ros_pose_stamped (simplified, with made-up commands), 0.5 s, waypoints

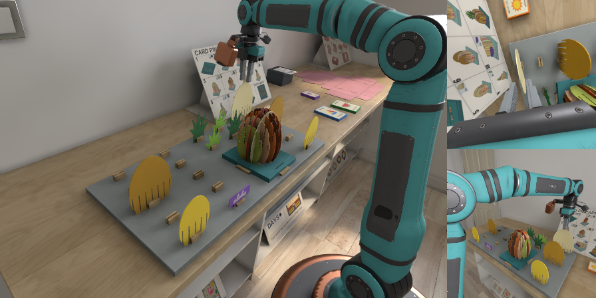R 740 13 193, 0 0 -100, -95 -32 0, 20. Camera -91 628 520, 71 -46 -53, -51 -86 6
pose: {position: {x: 0.7399, y: 0.0127, z: 0.1930}, orientation: {x: 0.811, y: -0.585, z: -0.001, w: 0.000}}
gripper: {position: 0.0198}

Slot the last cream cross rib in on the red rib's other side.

pose: {position: {x: 0.7403, y: 0.0138, z: 0.1776}, orientation: {x: 0.811, y: -0.585, z: -0.001, w: 0.000}}
